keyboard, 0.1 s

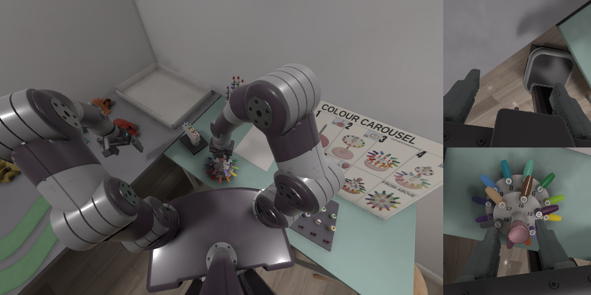R 1 615 306, 0 100 0, 98 0 -20, 46. L -408 569 317, 0 100 1, 99 0 14, 94. Base. Camera 751, 0 86 50, 100 0 0

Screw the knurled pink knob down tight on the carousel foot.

R> d9 r4 w17 L> s1
